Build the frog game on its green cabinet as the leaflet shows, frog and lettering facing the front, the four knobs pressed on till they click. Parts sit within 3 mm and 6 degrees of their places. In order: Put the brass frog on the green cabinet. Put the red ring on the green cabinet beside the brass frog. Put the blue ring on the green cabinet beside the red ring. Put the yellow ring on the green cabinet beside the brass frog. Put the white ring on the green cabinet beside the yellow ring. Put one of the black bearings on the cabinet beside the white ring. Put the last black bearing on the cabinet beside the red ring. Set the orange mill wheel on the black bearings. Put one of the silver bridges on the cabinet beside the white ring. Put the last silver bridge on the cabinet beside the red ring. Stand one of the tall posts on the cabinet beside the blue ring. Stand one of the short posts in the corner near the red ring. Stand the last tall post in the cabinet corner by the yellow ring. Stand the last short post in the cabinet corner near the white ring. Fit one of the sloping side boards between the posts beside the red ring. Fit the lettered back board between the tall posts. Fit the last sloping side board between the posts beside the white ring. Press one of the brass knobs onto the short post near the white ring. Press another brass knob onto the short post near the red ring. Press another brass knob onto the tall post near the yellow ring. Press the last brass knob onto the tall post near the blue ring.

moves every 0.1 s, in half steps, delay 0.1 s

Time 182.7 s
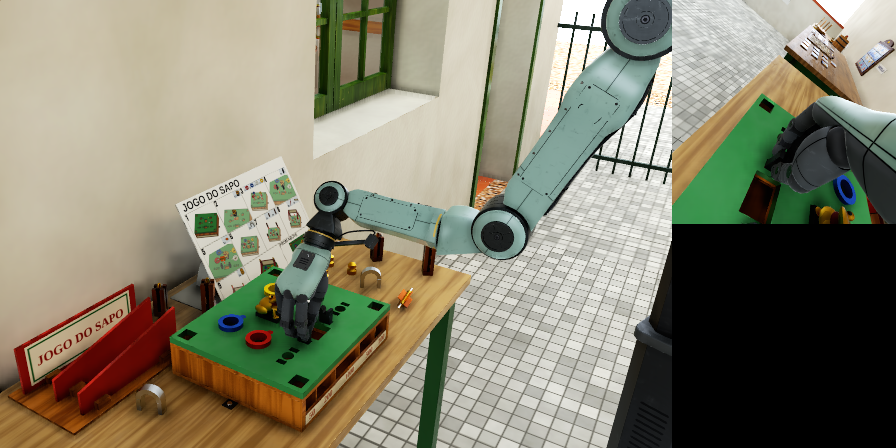C525 R492682518499600498447497415008t519544648i530571650m508571650r486552568e581619509

R500512500
R500512500
hold
hold
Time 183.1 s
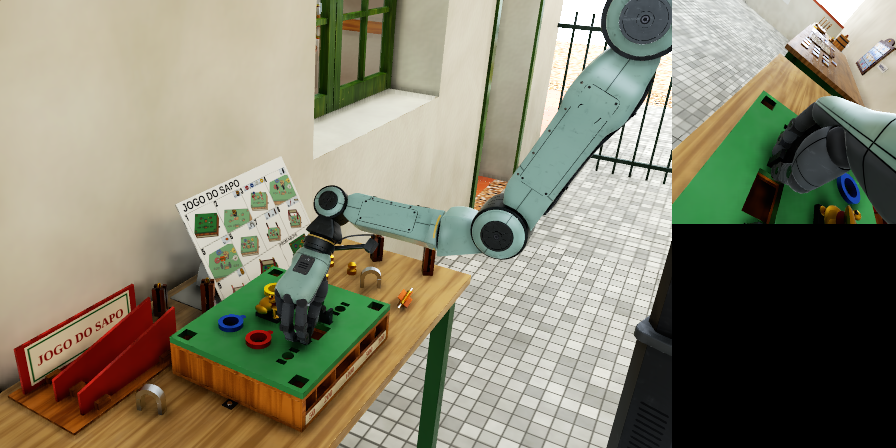C525 R492684518498600498447497415008t519544648i530571650m508571649r486552568e581619509

R500508500t501512496i500494498m499494497
Rt501500500i500499500m500499500
Rt500499500i500501500m500501500
hold
R500508500t500500499i500501500m500501500
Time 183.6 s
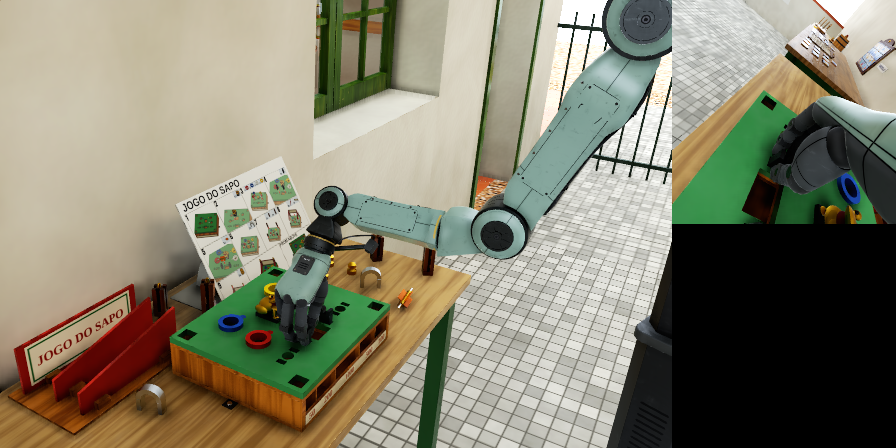C525 R492684518498600498447497415012t519541649i530572650m508572650r486552568e581619509

Ri500501500m500501500
Rt500496500i500506500m500505500r500500501
Rt500493500i500509500m500508500r500498505
Rt500493500i500509500m500508500r500497508
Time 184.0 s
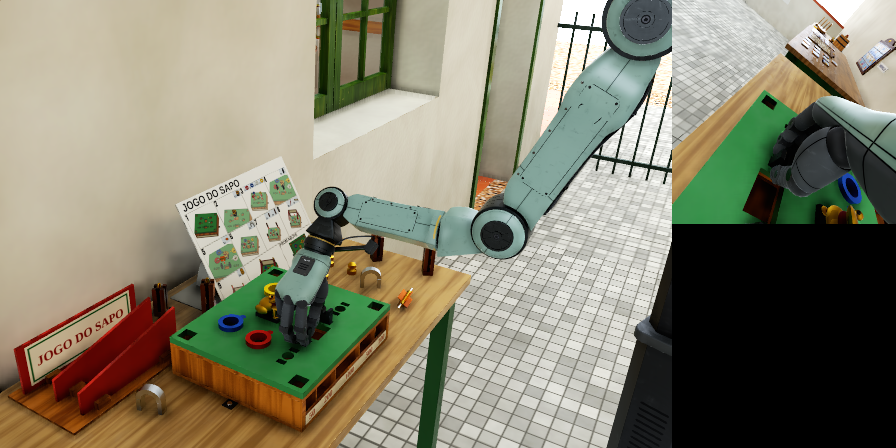C525 R492684518498600498447497415016t519539648i530574649m508575649r486552568e580619509

R500500500t500498500m500505500r500497508
R500482500t500497500i500508500m500506500r500499506
R502458503500502500500t500495500i500507500m500505500r500500504
R513440515500510500500t500491500i500507500m500507500r500500503
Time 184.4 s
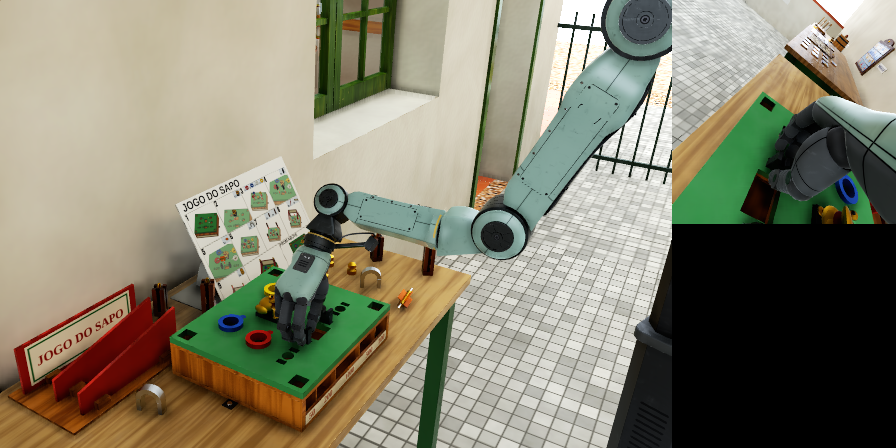C525 R492681518498600498446497416030t519534648i530584649m508583649r486549577e581619509

R527436531500520500500t500489500i501507500m500508500
R549452557499532498500t500488500i500508500m500509500
R565472583501542497500
R574488594501546497500
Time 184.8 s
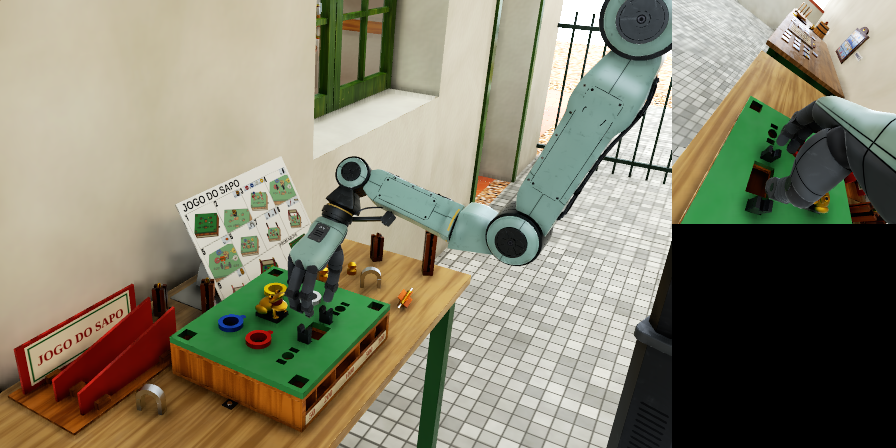C525 R500669528498600498431497427053t519521648i531593649m508593650r486549580e588621508

R577496594502544499500
R577500594502544499500
R576502593501546497500
R576504593501546497500
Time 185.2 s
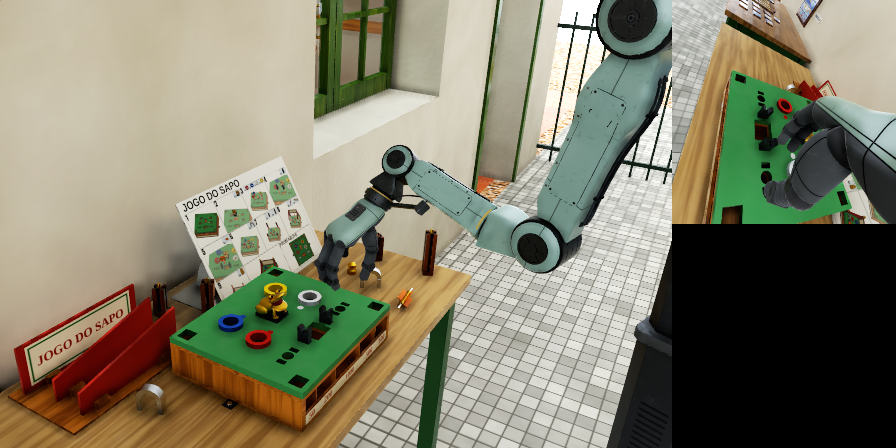C525 R516667549498600499411498455057t519518648i530595649m508595650r486549580e600624507

R577504594501546497500
R577510594501546497500
R575514595501544497500
R574522594502544496500
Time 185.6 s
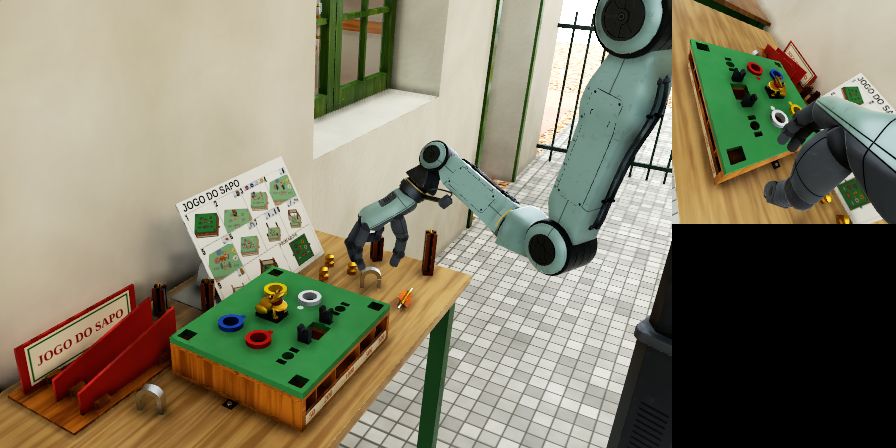C525 R531668567498600499401498484057t519518648i530595649m508595650r486549580e606625506

R572534590503546498500
R567554582501546497500
R559572572501544497500
R540576551503538498500
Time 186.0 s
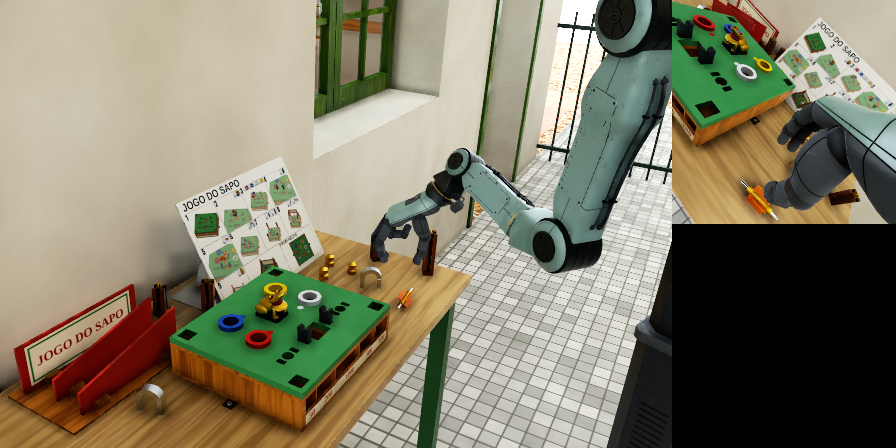C525 R548677588499600499402499522058t519518648i530595649m508595650r486549580e609625507

R522572527503530498500
R509558511502520499500
R504540502502512499500
R500522500
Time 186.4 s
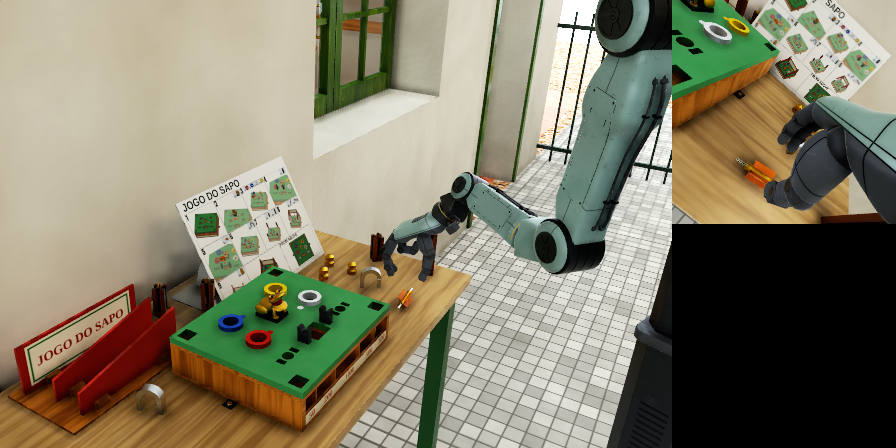C525 R553690594500600499409500541058t519518648i530595649m508595650r486549580e610625506

hold
hold
hold
R500516500t500503500i501499500m500499500
R500530500t500506500i501495500m500495500
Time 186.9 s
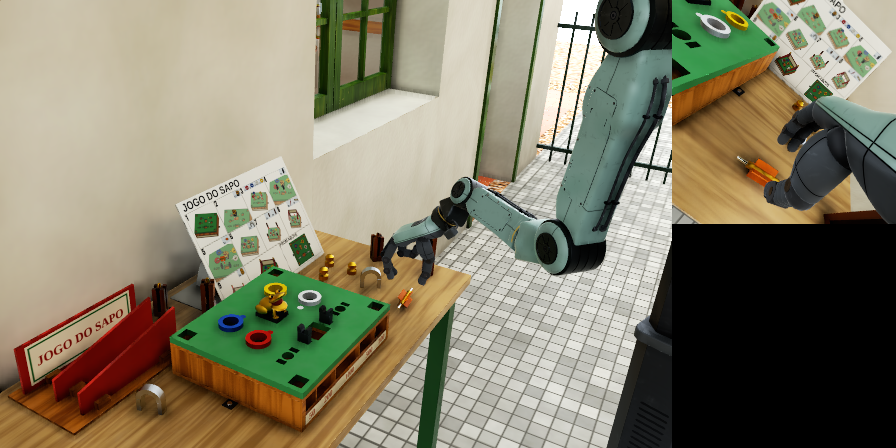C525 R553692594500600500409500542058t519518648i530595649m508595650r486549580e610625505

R502544499500502500500t500509500i500492500m500492500
R502552499t500511500i500490500m500489500
R500548500t500510500i500489500m500489500
R500538500t500509500i500489500m500489500
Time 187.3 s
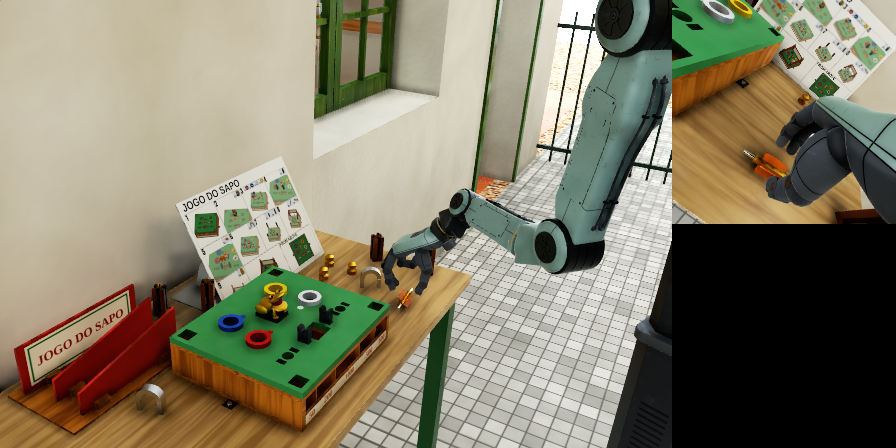C525 R553700594500600500410500543042t519527648i531587650m508587650r486549580e610625506

R500528500t500509500i500489500m500489500
R500518500t500509500i500489500m500490500
R500510500t500508500i500496500m500495500
Rt500503500i500496500m500496500
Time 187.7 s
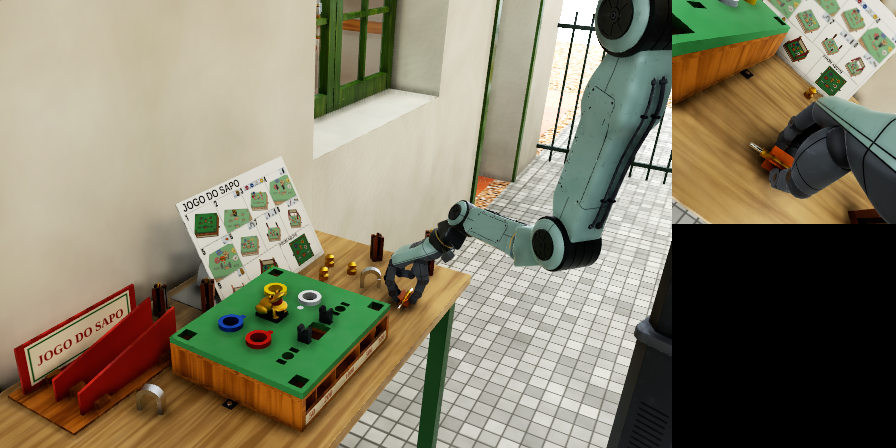C525 R553706594500600500410500543017t519538649i531574650m508573650r486549580e610625508

Ri499499499m500499499
Rt501505498i499496499m500496498r500500498
Rt501507497r500500496
Rt501509497i500495499m500494498
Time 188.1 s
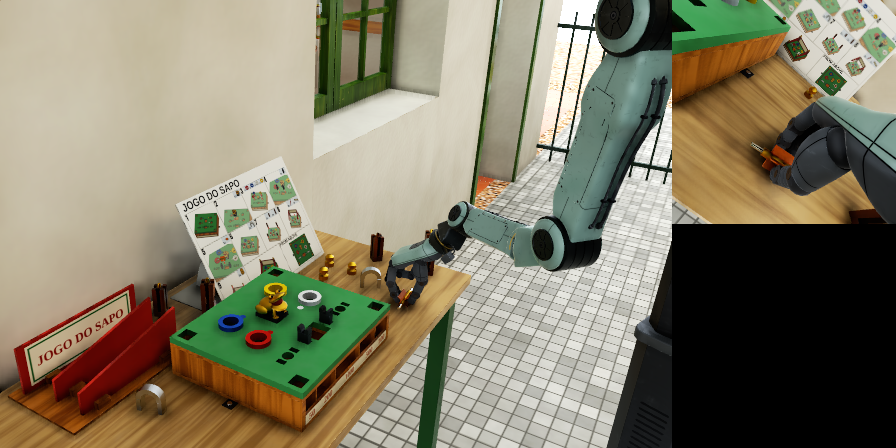C525 R553707594500600500410500543012t519540649i530571649m508571649r486549579e609625508

Rt501509498i499495499r500500496
Rt501510497i499494498m499494498r500500497
Rt501511497m499494498r500500497
Rt501512496i499494498m499493497r500501497
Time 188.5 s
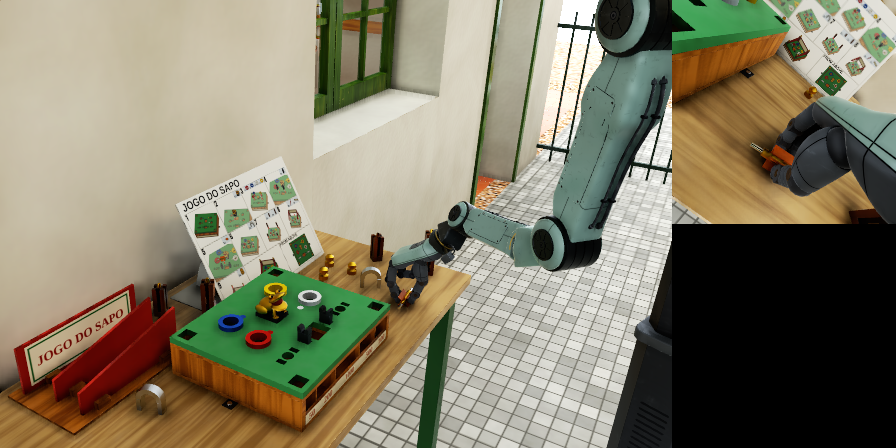C525 R553707594500600500410500543010t519541648i530570650m509570649r486549574e610625508

hold
Rt502514496i499493498m499492497r500501498
R501502502r500501498
Rt502515496i499492498r500501498
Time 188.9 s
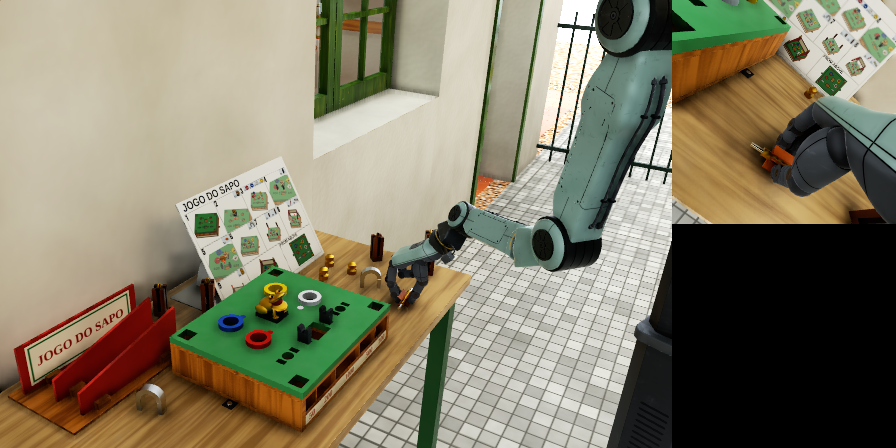C525 R553707594500600500410500543009t519542648i530570649m508570649r486550571e610625508

Rt502517495m500491497r500501498
hold
R500504500i499491497r500501498
hold
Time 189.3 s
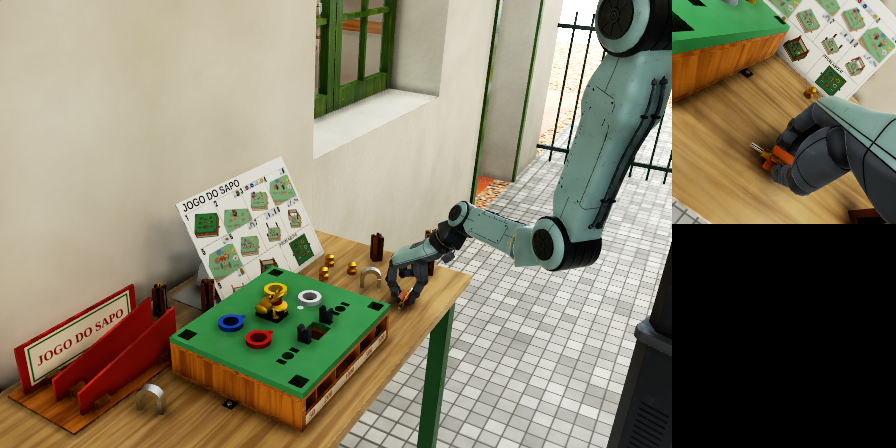C525 R553706594500600500410500543009t519542648i531570650m508570650r486551569e609625508

R500492500t501515495i498492497m499492496
R500470500
R496442498t502514495
R492416491500502500500t502515495
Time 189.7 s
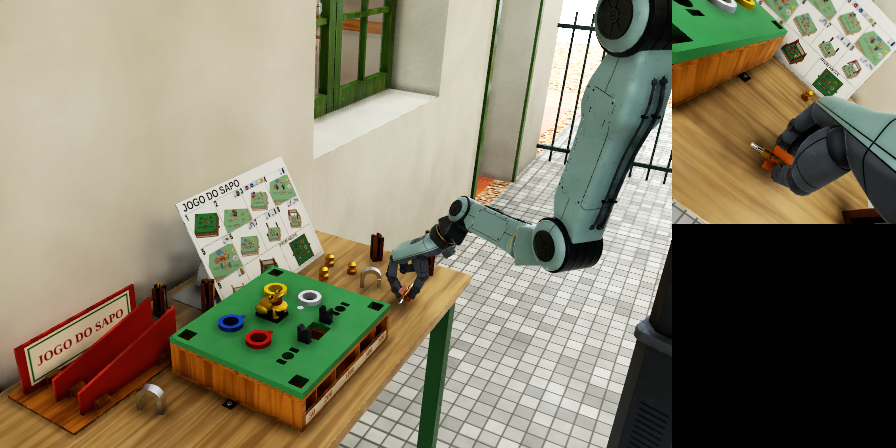C525 R553702594500600500410500543009t519542648i530570650m508570650r486552568e610625507

R483402478t502516494
R469396462500504500500
R452404444i499492497
R437420425498502501500t502516495
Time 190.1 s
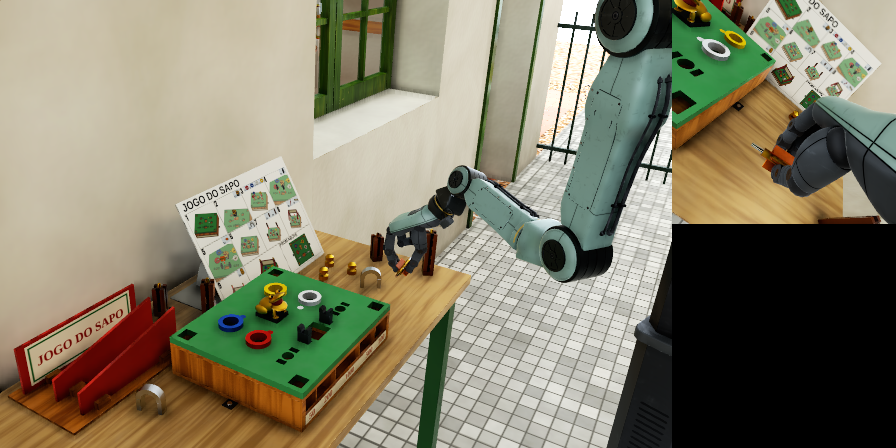C525 R548679588500600501411499545009t519542648i530570649m508569649r486552567e612626500

R428442414498504501500
R423464408
R422480406500502500500
R423494408498502501500
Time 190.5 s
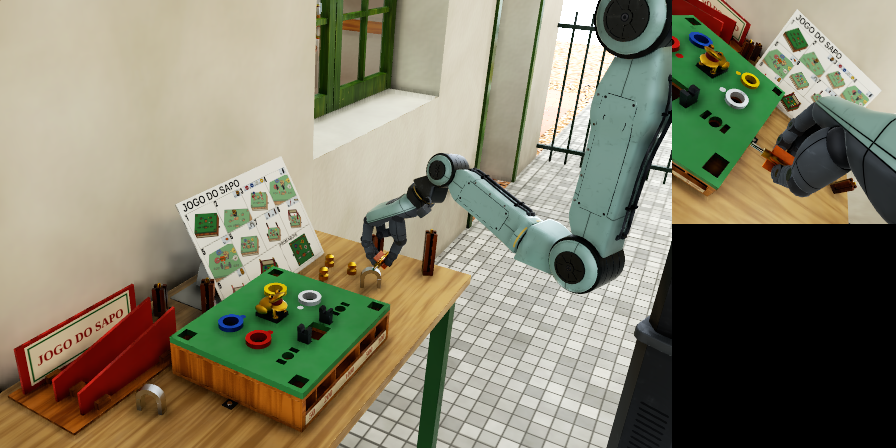C525 R532668569500600501412500547009t519542648i530570649m508569649r486552567e614627493

R424500410499502503500
R424504410499502503500
R425508409499504503500
R424512407
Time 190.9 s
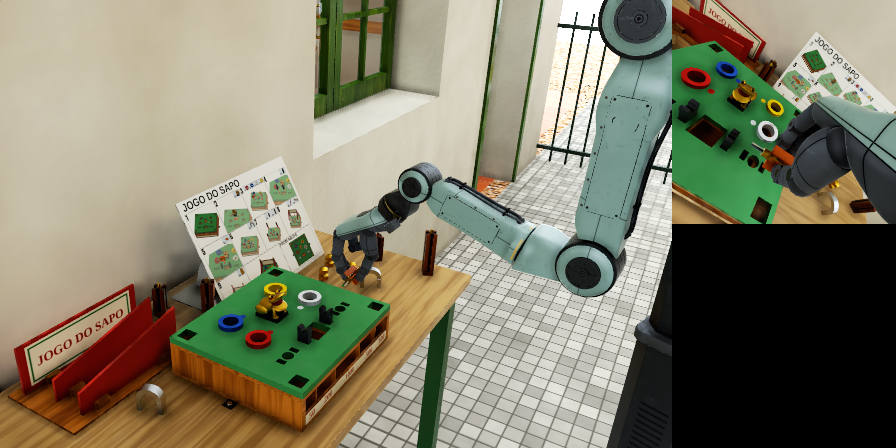C525 R515667548500600501413499549009t519542648i530570649m508569649r486552567e615627491

R423518408498502501500
R433528423498502501500
R451536443
R473536469
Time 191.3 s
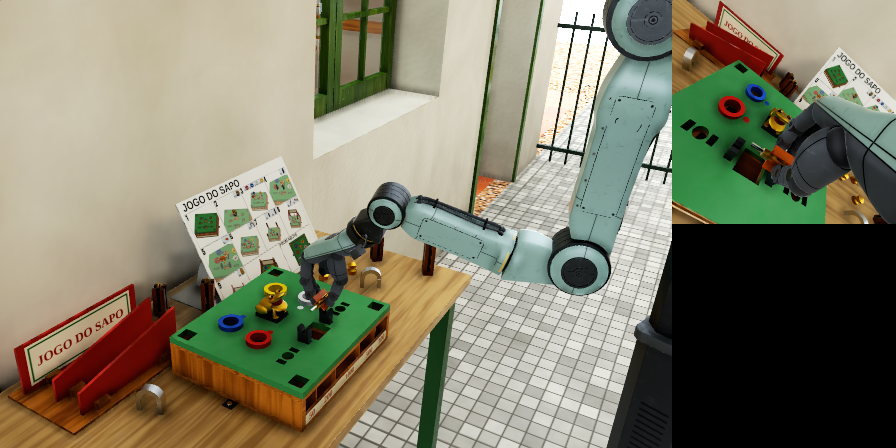C525 R500672530500600502414499551009t519542648i530570649m508569649r486552567e610626493

R492534491
R502522499
hold
hold
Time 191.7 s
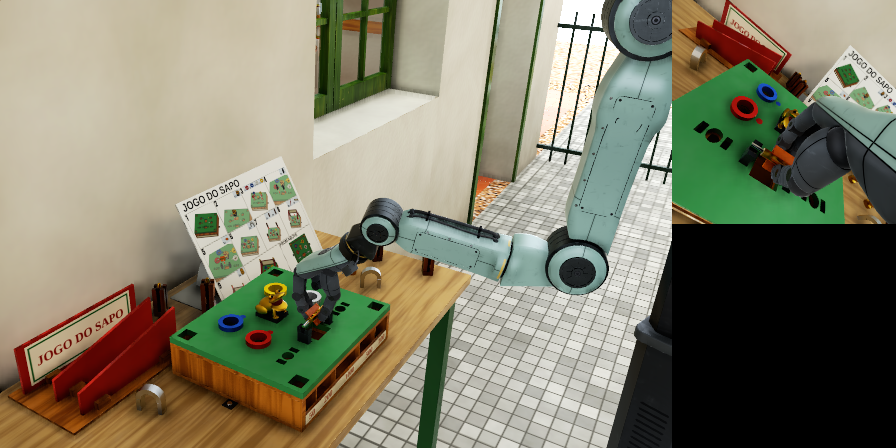C525 R497677527500600501414499551009t519542648i530570649m508569649r486552567e609626493

R498504501500502500500
hold
R498504501
R500508500
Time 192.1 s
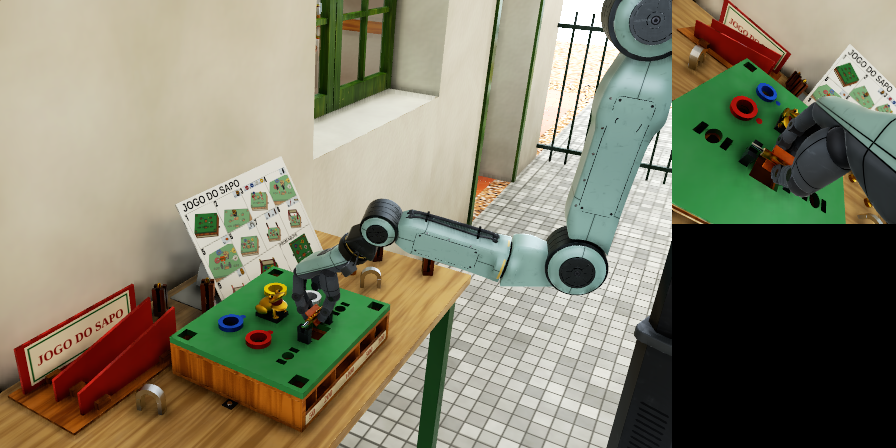C525 R497678527500600501414499552009t519542648i530570649m508569649r486552567e609626493

R500512500
R500512500
R500512500
R501514502
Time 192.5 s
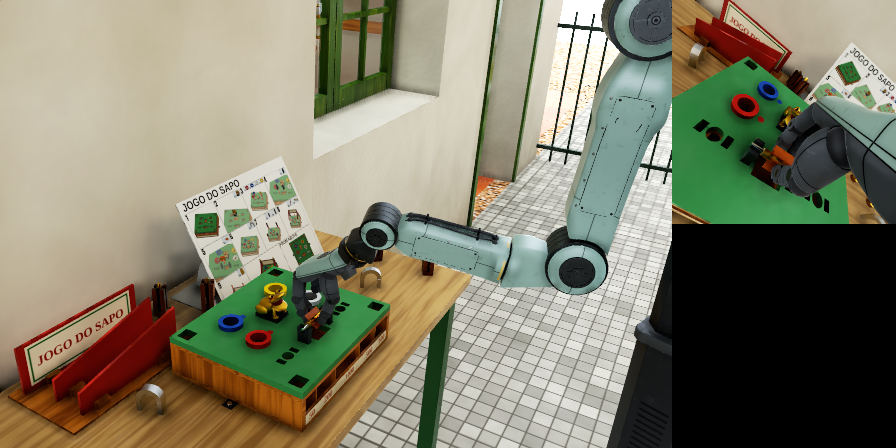C525 R497680527499600501414499552009t519542648i530570649m508569649r486552567e609626493

R501514502
R500510500
hold
hold
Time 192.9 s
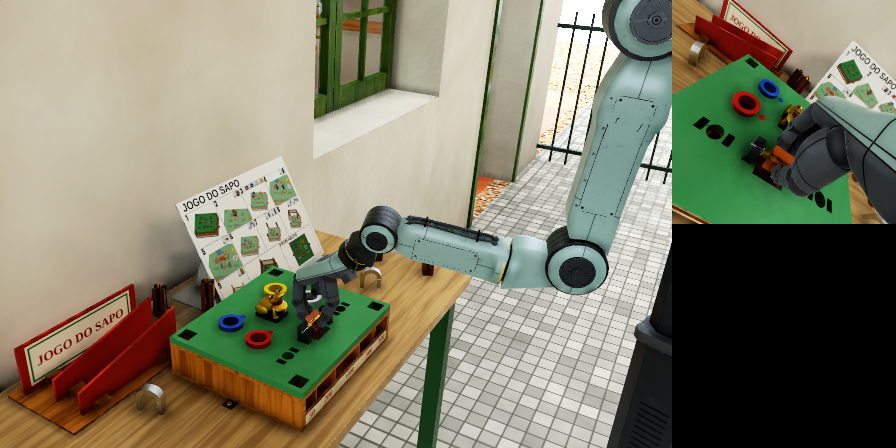C525 R497681527499600501415499552009t519542648i530570649m508569649r486552567e609626493

R500510500t501509498i500496499m500495498
Rt500501500i500499500m500499500
Rt500499500i500501500m500501500
hold
Rt500499500i500501500m500501500
